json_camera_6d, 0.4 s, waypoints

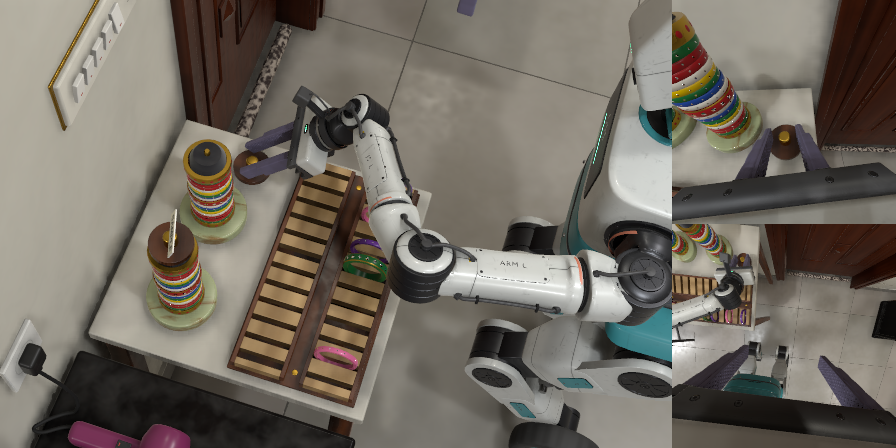R 216 -378 1484, -6 46 89, 33 -83 45, 128. L -148 -114 1734, -76 21 62, 13 -88 46, 42. Base. Camera 1531, 6 -46 -89
{"right": {"position": [0.216, -0.378, 1.484], "rotation": [-0.940, -0.324, 0.102, 0.334, -0.829, 0.448], "gripper": 0.128}, "left": {"position": [-0.148, -0.114, 1.734], "rotation": [-0.641, -0.434, -0.633, 0.134, -0.875, 0.465], "gripper": 0.042}, "base": [0.000, 0.000, 0.000]}

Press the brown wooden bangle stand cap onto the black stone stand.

{"right": {"position": [0.216, -0.377, 1.484], "rotation": [-0.940, -0.324, 0.102, 0.334, -0.829, 0.448], "gripper": 0.128}, "left": {"position": [-0.149, -0.112, 1.739], "rotation": [-0.643, -0.432, -0.632, 0.134, -0.876, 0.463], "gripper": 0.000}, "base": [0.000, 0.000, 0.000]}
